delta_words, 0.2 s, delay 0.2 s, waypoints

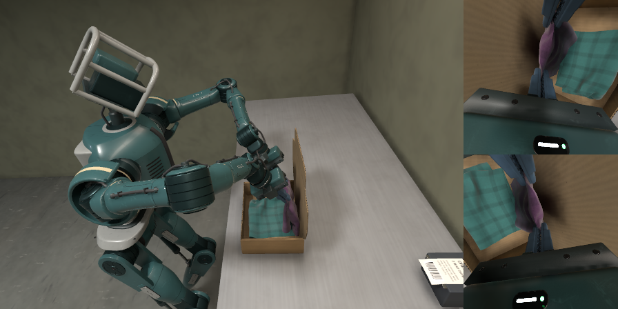R 105 662 698, 57 81 15, 82 -56 -7, 4. L 111 665 789, 54 81 -23, -82 57 7, 4. Base. Camera 828, -6 56 83, 99 11 0

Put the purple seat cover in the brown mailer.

R left 40 down 40 tipaway 1 tipleft 8 close 4 L left 40 down 40 tipaway 1 tipleft 8 close 4 B500500500
